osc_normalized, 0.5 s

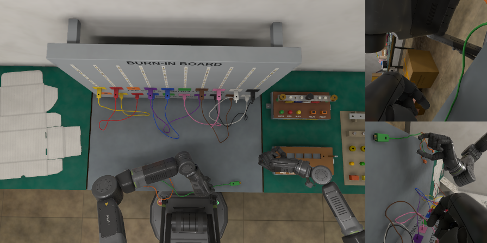R 411 -294 162, 73 34 -59, -43 90 0, 16, tips 17 25 106, 17 69 108, 7 44 74, -10 40 66, -21 39 60. L 256 -65 63, 3 -60 -80, 100 4 0, 16, tips 15 -25 124, 15 -68 125, 6 -44 74, -10 -40 66, -22 -39 59. Base. Camera 384 61 1275, 13 -1 -99, 1 -100 1

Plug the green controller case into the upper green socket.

[0.000, 0.000, 0.000, 0.000, 0.000, 0.000, 0.66, 0.000, 0.000, 0.000, 0.000, 0.000, 0.000, 0.000, 0.000, 0.000, 0.000, 0.000, 0.000, 0.000, 0.000, 0.000, 0.006, -0.564, -0.055, -0.346, -0.030, 0.122, 0.65, 0.000, 0.000, 0.000, 0.000, 0.000, 0.000, 0.000, 0.000, 0.000, 0.000, 0.000, 0.000, 0.000, 0.000, 0.000, 0.000, 0.000, 0.000]
